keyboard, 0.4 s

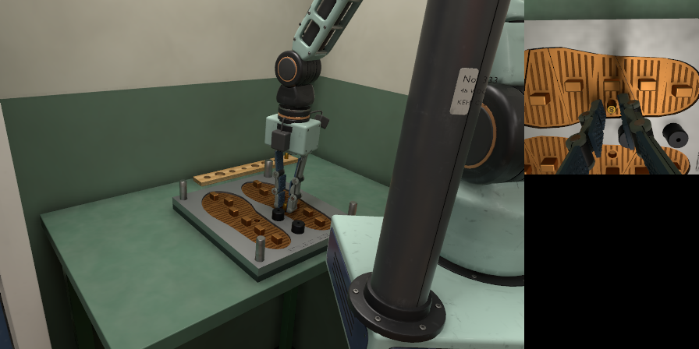R 73 381 759, 0 100 1, 80 1 -60, 20. Base. Camera 1284, 2 39 92, 100 -5 0

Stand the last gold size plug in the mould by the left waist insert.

> r33 w4
